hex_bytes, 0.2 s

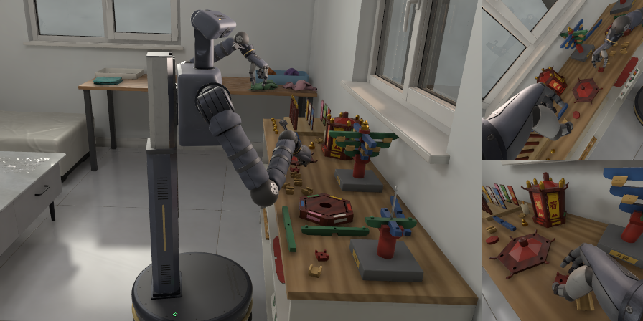R 256 641 1730, -19 80 57, 95 0 31, 22, tips 15 21 124, 15 72 126, 6 44 74, -10 40 66, -21 39 60. L 93 363 2036, 0 100 0, -91 0 42, 21, tips 15 -22 124, 15 -72 125, 7 -44 74, -10 -40 66, -22 -39 59. Base. Camera 694, 1 35 94, 100 -3 0

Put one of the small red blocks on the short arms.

80380780F800800800C5C800800800800800800800800800800800800800800800800800800800800800C97800800800800800800800800800800800800800800800800800800
